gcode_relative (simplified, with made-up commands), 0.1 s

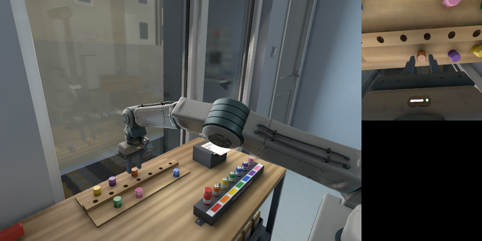R 215 -713 43, -1 -14 -99, 100 0 -1, 35. Base. Camera 610 -119 485, -70 -63 -33, -67 74 2

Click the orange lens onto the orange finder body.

G91 G1 X0.0 Y0.1 Z-2.9
